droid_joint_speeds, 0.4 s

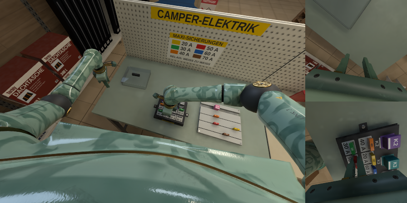R joints 65 11 -112 83 85 -73 21, 356 -31 48, 0 1 -100, 99 -13 0, 8. L joints 32 29 -20 66 70 -110 -29, 480 383 97, 0 0 -100, -93 -37 0, 40. Torso joints 547. Base. Camera 79 10 686, 47 8 -88, 17 -99 0

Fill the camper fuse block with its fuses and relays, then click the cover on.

[0.02, 0.01, 0.00, 0.04, 0.01, -0.02, 0.02, 1.00, -0.01, 0.00, 0.00, 0.02, 0.01, -0.01, 0.01, 0.63, -0.001, 0.000, 0.000, 0.000]
